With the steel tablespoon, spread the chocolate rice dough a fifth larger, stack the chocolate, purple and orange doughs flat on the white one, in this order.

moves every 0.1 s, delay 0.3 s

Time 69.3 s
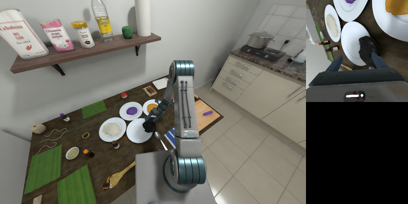C549 R496683365434567465559575532091e539563354

R507508504494500511500
R504505502
hold
hold
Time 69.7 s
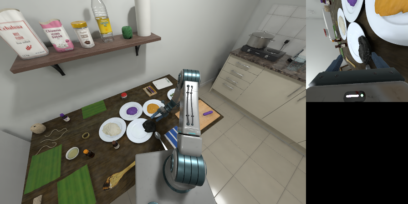C549 R502686368422547458542588522091e547575359

hold
R500507499500500500509
R499513498
R494511496
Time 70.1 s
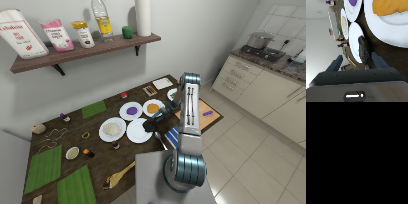C549 R504687369420542457537591520091e550579360

R489505494
R486501492
R486500492
R486499493
